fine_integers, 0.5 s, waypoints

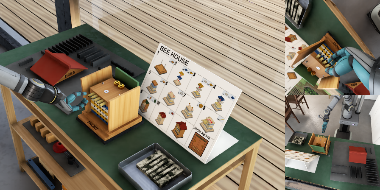R 543 -240 176, 100 1 -4, -4 0 -100, 18, tips 12 24 104, 20 55 105, 5 55 105. Base. Camera -79 -1334 1131, 51 61 -60, 78 -63 1
54286,-24026,17596,-12447,12258,-11809,1850,1234,2393,10415,1985,5502,10548,539,5504,10518,0,0,0

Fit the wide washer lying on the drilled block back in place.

54181,-24096,17792,-12459,12251,-11783,2898,1234,993,10614,1785,7102,10748,439,4204,9318,-7,-18,0
